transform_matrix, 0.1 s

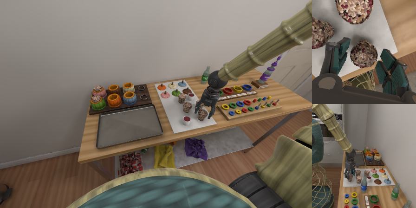R 501 -434 72, 0 1 -100, -74 -68 0, 67. Base. Head -16 45. Camera 128 -24 620, 68 -20 -71, -28 -96 0
matrix: 0.677 -0.736 -0.002 0.501 -0.736 -0.677 0.007 -0.434 -0.006 -0.003 -1.000 0.072; gripper: 0.067
base: 0.000 0.000 0.000
head: -0.285 0.791

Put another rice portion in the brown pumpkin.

matrix: 0.677 -0.736 0.006 0.501 -0.736 -0.677 0.005 -0.434 0.000 -0.008 -1.000 0.071; gripper: 0.046
